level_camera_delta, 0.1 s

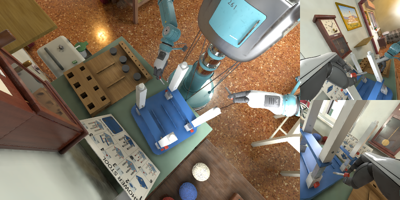R 105 811 406, -1 93 -35, -54 -30 -79, 4, tips 15 33 124, 17 59 125, 7 45 63. L 333 540 199, -33 89 32, 94 33 4, 4, tips 15 -32 124, 16 -58 125, 7 -45 62. Base. Camera 1732, 7 95 32, 100 -7 0

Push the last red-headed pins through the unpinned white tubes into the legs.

R504491502494508485496t501516495i502483494m500500500 L522543470513491496496t502483495i503517493m500500500
